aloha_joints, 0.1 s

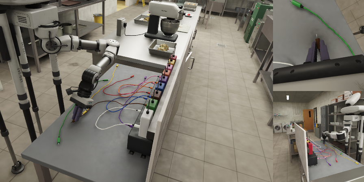R joints -46 82 100 134 93 60 21, 525 -232 27, -13 -47 -87, -96 28 -1, 10. Torso joints 666. Base. Camera 1002 -885 717, -22 81 -55, 95 31 9
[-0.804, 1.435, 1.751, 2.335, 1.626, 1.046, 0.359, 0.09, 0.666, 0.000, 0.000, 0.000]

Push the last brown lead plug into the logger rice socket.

[-0.811, 1.456, 1.681, 2.357, 1.630, 1.068, 0.218, 0.00, 0.667, 0.000, 0.000, 0.000]
